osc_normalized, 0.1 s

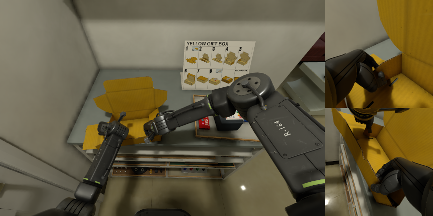R 468 61 813, -14 0 -99, 79 60 -11, 19, tips 14 26 105, 17 56 106, 3 59 105, -10 60 102, -31 101 74. L 533 276 796, 46 1 -89, -16 -98 -9, 0, tips 18 -30 91, 16 -42 91, 6 -38 53, -9 -36 47, -18 -35 42. Base. Camera 129 1 1456, 63 0 -78, 0 -100 0

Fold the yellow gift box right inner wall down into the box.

[0.000, 0.000, 0.000, 0.000, 0.000, 0.000, 0.59, 0.000, -0.019, -0.002, 0.000, 0.000, 0.000, 0.000, 0.000, 0.000, 0.000, 0.000, 0.000, 0.000, 0.000, 0.000, 0.000, 0.000, 0.000, 0.000, 0.000, 0.000, 0.99, 0.000, 0.000, 0.000, 0.000, 0.000, 0.000, 0.000, 0.000, 0.000, 0.000, 0.000, 0.000, 0.000, 0.000, 0.000, 0.000, 0.000, 0.000]
